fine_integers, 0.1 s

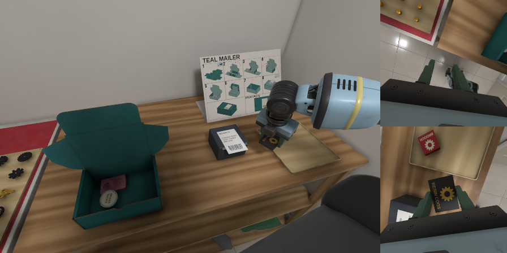R 451 -478 907, 10 -29 -95, -95 -32 0, 54. L 419 321 935, 15 0 -99, 0 -100 0, 41. Base. Head -24 42. Camera 171 -34 1359, 68 -30 -67, -41 -91 0
45060,-47803,90742,23838,-17149,3722,5386,41906,32136,93516,-31306,-56,-2383,4090,0,0,0,-4204,7320

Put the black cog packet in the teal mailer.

44120,-41372,91095,23399,-17949,3333,5174,41907,32148,93453,-31305,-51,-2366,4090,-1,1,0,-4185,7322
